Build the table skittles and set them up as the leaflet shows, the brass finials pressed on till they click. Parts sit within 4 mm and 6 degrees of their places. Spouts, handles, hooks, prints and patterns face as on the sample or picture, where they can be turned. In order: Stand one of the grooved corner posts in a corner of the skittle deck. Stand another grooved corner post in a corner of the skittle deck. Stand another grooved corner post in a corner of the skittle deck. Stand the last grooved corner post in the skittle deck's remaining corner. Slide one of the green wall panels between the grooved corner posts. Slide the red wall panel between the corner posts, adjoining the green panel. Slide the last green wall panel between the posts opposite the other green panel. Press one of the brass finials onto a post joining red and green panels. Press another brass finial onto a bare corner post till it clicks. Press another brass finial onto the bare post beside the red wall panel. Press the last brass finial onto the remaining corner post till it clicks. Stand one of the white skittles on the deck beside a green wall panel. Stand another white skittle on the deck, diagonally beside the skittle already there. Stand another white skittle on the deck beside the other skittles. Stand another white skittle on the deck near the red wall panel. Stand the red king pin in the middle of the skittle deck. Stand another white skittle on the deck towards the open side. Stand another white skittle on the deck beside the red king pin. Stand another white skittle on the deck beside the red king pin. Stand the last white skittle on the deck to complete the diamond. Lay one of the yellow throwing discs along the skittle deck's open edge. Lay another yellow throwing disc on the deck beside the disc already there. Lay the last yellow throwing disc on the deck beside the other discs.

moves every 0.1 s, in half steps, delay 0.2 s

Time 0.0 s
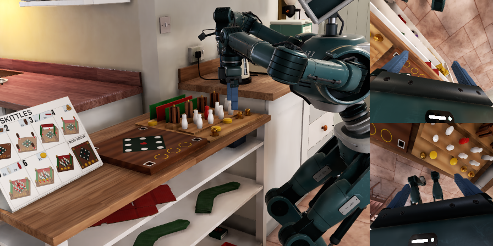C517 R533572661499600500498500600110e562531729 L533586587501600500503500400110e562542519

hold
R500494500 L500494500
R500480500e500482500 L500480500e500482500
R500464500e500464500 L500464500e500464500
R500454500e500456500 L500454500e500456500
R500454500e500456500 L500454500e500456500
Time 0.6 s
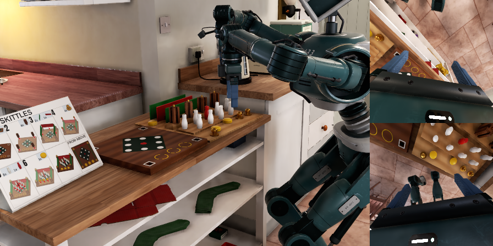C517 R533569661499600500498500600110e562530729 L533583587501600500503500400110e562541519

R500458500e500458500 L500458500e500458500
R500470500e499464502 L500470500e500464500
R500488500e499482502
hold
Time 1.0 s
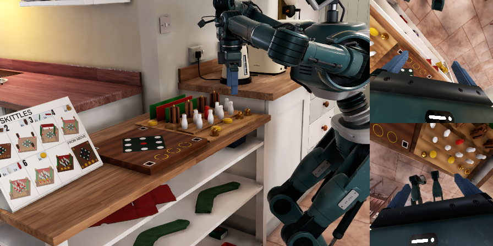C517 R533559661499600500497500600110e562520728 L533573587501600500503500400110e562531519

hold
hold
hold
hold
